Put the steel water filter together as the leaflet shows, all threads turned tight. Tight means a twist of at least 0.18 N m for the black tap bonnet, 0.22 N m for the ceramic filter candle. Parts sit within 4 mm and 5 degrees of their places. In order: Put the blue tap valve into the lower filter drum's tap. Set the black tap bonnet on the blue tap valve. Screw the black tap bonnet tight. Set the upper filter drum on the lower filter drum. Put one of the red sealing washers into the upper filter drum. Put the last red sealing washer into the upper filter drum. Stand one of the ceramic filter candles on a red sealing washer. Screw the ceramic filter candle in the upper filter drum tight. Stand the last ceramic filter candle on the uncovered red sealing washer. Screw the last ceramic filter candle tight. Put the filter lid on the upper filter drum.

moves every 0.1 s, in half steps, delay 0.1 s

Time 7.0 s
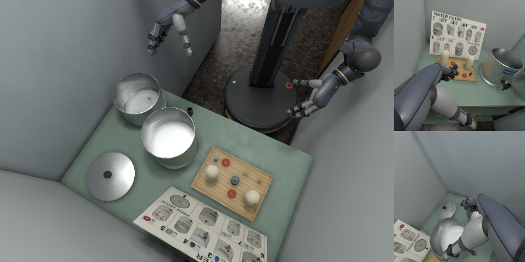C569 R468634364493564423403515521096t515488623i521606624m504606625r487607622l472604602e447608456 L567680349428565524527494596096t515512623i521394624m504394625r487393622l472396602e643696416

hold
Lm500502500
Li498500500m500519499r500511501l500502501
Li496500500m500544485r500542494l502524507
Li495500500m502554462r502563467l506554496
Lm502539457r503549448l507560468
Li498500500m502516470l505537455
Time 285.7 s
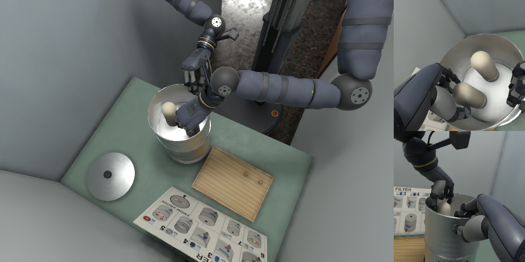C569 R485672353502570428428451451000t516540624i525554625m505552626r490543556l478542551e444622446 L480674326500600501588499548035t514488624i515419625m507457573r490459563l479461557e582632327

L501502504499390498500
L500504503499390498500r500500502l500499501
L500504500500396497500
L500502500499434496500
L500502503
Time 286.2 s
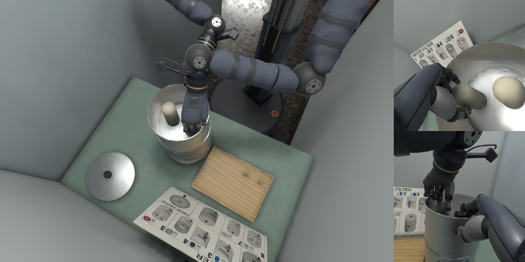C569 R485672353502570428428451451000t516540624i525554625m505552626r490543556l478542551e444622446 L480674326499600501512499599035t515488624i515419625m507456574r490459566l479461559e564644344

L501502502499496498500
hold
hold
L501500502t500496500i500504500
L501498502t500495500i500505500
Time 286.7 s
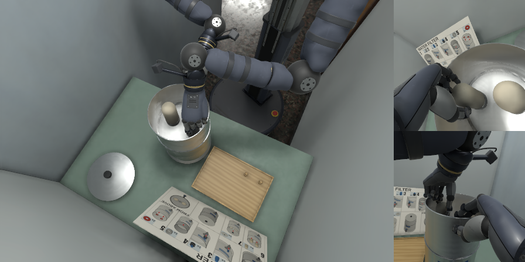C569 R485672353501570428428451451000t516540624i525555625m505552626r490543556l478542551e444622446 L480674326500600500507500600035t515488624i515419625m507456574r490459566l479461560e561644346

L501498502500502497500t500495500i500505500
Lt500501500i500505500
L500500500500502500500t500497500i500503500
L501500502501510502500t500488499i501511498m500500498r500500498l500500498
L502498503500546500500t501479497i502518496m500500497r500500497
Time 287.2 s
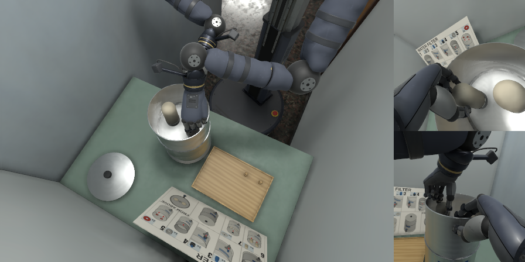C569 R485672353502570428428451451000t516540624i525555625m505552626r490543556l478542551e444622446 L480674326501600500509500600031t515486624i515424626m507456574r490459566l479461559e561644346

L502498503500584500500t501478496i503521495m500500497l501500497e571482448
L503496500501602502500t501478495i503523494m500500497r499500497
L502496499501608502500m500500497r499500497l501500498
L499496498501610502500t500479496m500500497r500500497l500500498
L497494500501606502500m500500497r500500497l500500498
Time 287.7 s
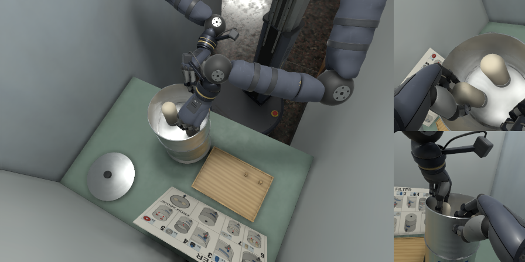C569 R485672353502570428428451451000t516539624i525554625m505552626r490543556l478542551e444622446 L480674326501600500579499562027t516482624i515424625m507456569r490459562l479461556e577639334

L497494500501600502500
L497496502501594502500m500500497r500499497l500499498
L498496504503592500500
L499496506503590500500
L501498504501592502500i503523495m500499498r500499498l500499498
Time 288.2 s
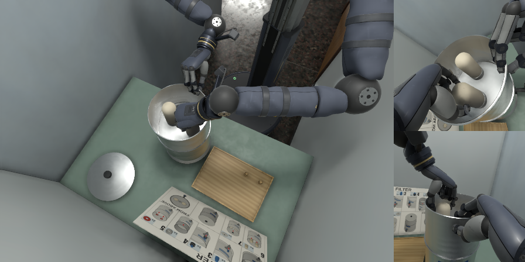C569 R485671353502570428428451451000t516539624i525554625m505552626r490543556l478542551e444622446 L480674326501600500597499477027t515483624i515425625m507456564r490459558l479460553e582626321

L502500503501588502500
L504500502501556502500
hold
hold
hold
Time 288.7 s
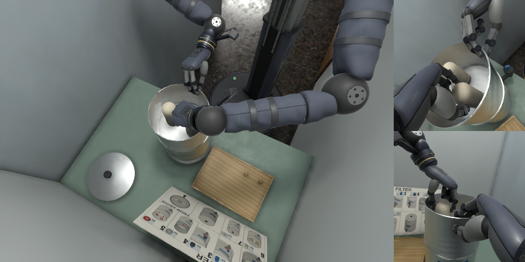C569 R485672353502570428428452451000t516539624i525554625m505552626r490543556l478542551e444622446 L480674326500600500574500433028t514483624i515425625m507455563r490458556l478459551e573622320

L504500502502498499500t501489498i501512498
Rt501520492i497490497 L501500502500496500500t501500500i500501500
L501500502500494500500t500502500i500499500
L501500502500488500500t501502500i501497500
L500498503499462498500t501503500i501496500
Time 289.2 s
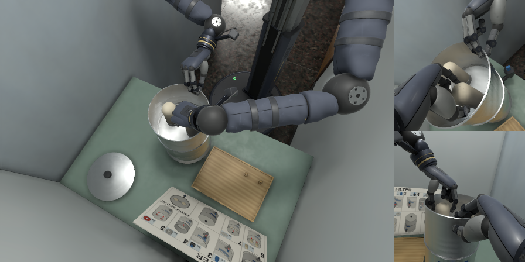C569 R485671353502570428428451451000t515539624i524554626m505552626r490543556l478542551e444622446 L480674327500600501577500436031t513485624i515423626m507455563r490458556l478459551e574622320

L497494502499434498500t501503500i500496500m500501503r500501502l500501501
L499494498500418500500m500501506r500503503l501503503
L499498496498412501500t501501500m500500506r500501506l501502505
L499500496498410501500t501500500m500500506r500500504
L499498498500408500500m500500505r500501503
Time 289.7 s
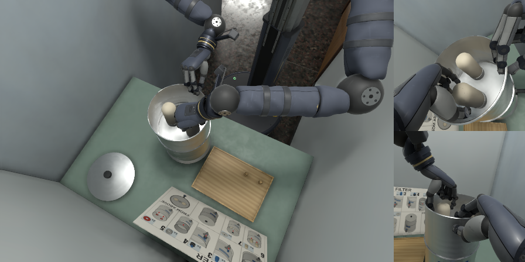C569 R485671353502570428428451451000t515539624i524555626m505552626r490543556l478542551e444622446 L480674326501600500600499496036t515488624i515418626m507456569r490460561l479461555e582624320

L501498502500402500500m500500504r500500502l500500502
L502500503500396500500r500500502
L504502505499392498500r500500502l500500502
L504502505499390498500r500500502l500500502
L500504503499388498500
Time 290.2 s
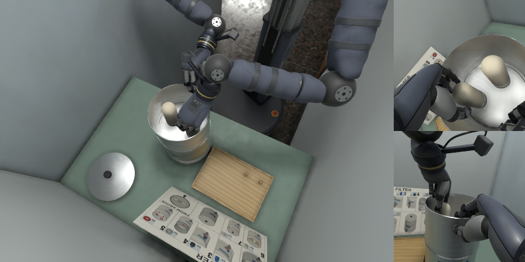C569 R485671353502570428428451451000t515539624i524555626m505552626r490543556l478542551e444622446 L480674326500600501563499578036t515488624i515418626m507456574r491460564l479461558e577637332

L499504498498394497500r499499501
L498504501498434497500
Ri497489495 L500500503500476497500m500500501r500500501
L503500500i500501500
hold
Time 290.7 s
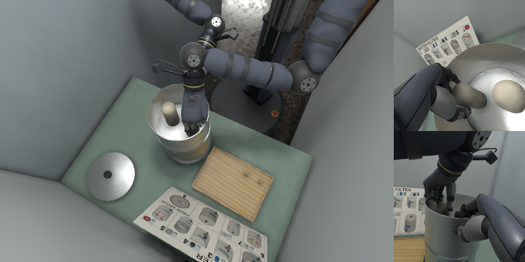C569 R485671353502570428427451451000t515539624i523554625m505552626r490543556l478542551e444622446 L480674326500600501507499600036t515488624i515418626m507456574r490460566l478461559e561644345

hold
hold
L498500501497500500500t500495500i500505500
L498498501
L498498501t500495500i500505500
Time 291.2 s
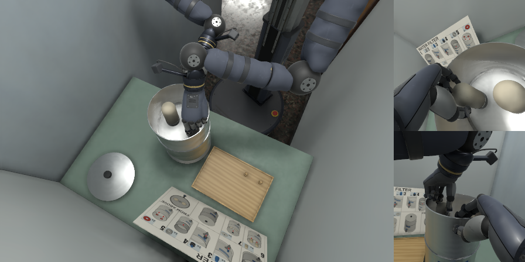C569 R485671353502570428428451451000t515540624i523554625m505552626r490543556l478542551e444622446 L480675326500600500507500600032t515486624i515422626m507456575r490460566l478461559e561644345

L500500500500502500500t500501500i500506500
L500500500500504500500t500497500i500504500
L501500502500512500500t501488499i501511498m500500498r500499498l501500499e510494487
L501498504500546500500t501479497i502518496m500500497r500500497l501500497
L502498503500584500500t501478496i503521495m500500497r500500497
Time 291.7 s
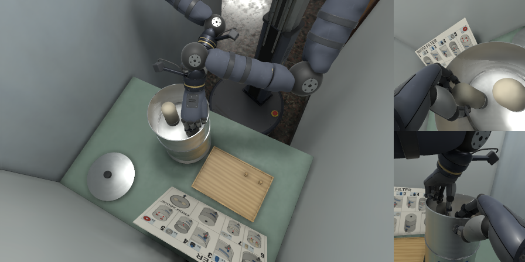C569 R485671353502570428428451451000t515540624i523554625m505552626r490543556l478542551e444622446 L480674326501600499515500599029t515485625i515425626m507456573r490460565l479461559e562643344

L501496502500604500500t501477495i503523494m500500497r500500497l501500497
L500496500502610499500i503524494m500500497r500500497e576452431
L499496498503610500500m500500497r500500497l500499498
L496496498503606500500m500500497r500500497l500500498
L497494500501598502500
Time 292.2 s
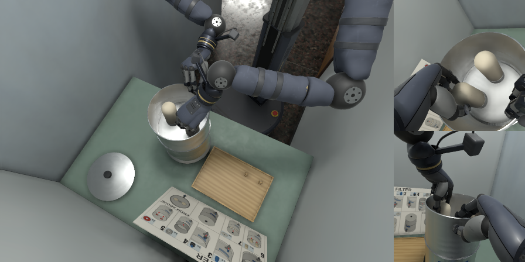C569 R485671353502570428428451451000t515540624i523554625m505552626r490543556l478542551e444622446 L480675326501600499590499544028t516483624i514425625m507456568r491460560l479460554e580634328

L496494501501594502500m500500497r500499497l500499498
L498496504503592500500
L499496506503590500500t500478495m500500497
L501498504500590500500r499499499l500499499
L502500503500586500500
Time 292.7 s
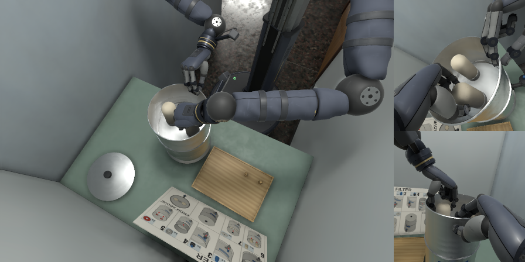C569 R485671353502570428428451451000t515539624i523554625m505552626r490543556l478542551e444622446 L479675326500600499592499461028t515483624i514425625m507456564r491459557l479459552e580622319

L502500503503556500500m500499499r499499499l500499499
hold
L504500502500504500500
hold
hold
